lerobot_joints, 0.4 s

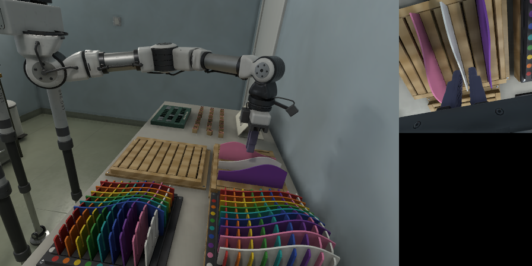R joints -27 99 91 63 81 93 -37, 882 -53 99, -1 0 -100, 1 -100 0, 12. Torso joints 567. Base. Camera 768 -636 397, -6 90 -43, 99 11 10
{"j1.pos": -27.0, "j2.pos": 99.0, "j3.pos": 91.4, "j4.pos": 62.9, "j5.pos": 81.1, "j6.pos": 93.2, "j7.pos": -36.7, "grip.pos": 11, "t1.pos": 567.5, "forward.pos": 0.0, "left.pos": 0.0, "turn_left.pos": 0.0}

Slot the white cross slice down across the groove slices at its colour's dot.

{"j1.pos": -26.0, "j2.pos": 95.7, "j3.pos": 93.5, "j4.pos": 59.0, "j5.pos": 83.4, "j6.pos": 90.1, "j7.pos": -33.4, "grip.pos": 11, "t1.pos": 567.6, "forward.pos": 0.1, "left.pos": 0.0, "turn_left.pos": 0.0}
